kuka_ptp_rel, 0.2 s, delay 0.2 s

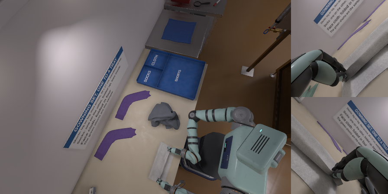R joints 64 6 -85 103 42 -137 149, 407 99 25, 47 0 -88, 88 0 47, 0, tips 11 34 105, 18 42 105, 3 41 105. L joints 13 87 -49 135 -7 -61 123, 407 327 23, 46 0 -89, -89 0 -46, 0, tips 15 -37 103, 18 -47 105, 5 -42 103. Torso joints 251. Base. Camera 462 163 1213, 22 -33 -92, -92 -37 -10

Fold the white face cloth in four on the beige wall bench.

R: PTP_REL {A1 -0.40, A2 -0.20, A3 0.18, A4 0.27, A5 0.02, A6 -0.69, A7 0.06}
L: PTP_REL {A1 0.11, A2 0.24, A3 0.13, A4 0.03, A5 0.22, A6 0.15, A7 -0.02}
